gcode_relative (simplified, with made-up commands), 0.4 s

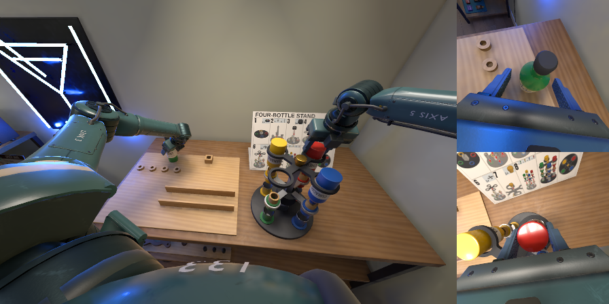R 588 -11 277, 31 13 -94, 37 -93 0, 51. L 493 617 95, 8 67 -74, 99 -11 1, 82. Base. Head 30 40. Camera 104 42 596, 66 38 -64, 50 -87 0

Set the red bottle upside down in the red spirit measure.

T1 G91 G1 X-0.2 Y0.0 Z-1.1 A0.0 B0.0 C0.0 S70.2
T2 G91 G1 X1.7 Y10.8 Z-10.5 A0.0 B0.1 C0.1 S41.7
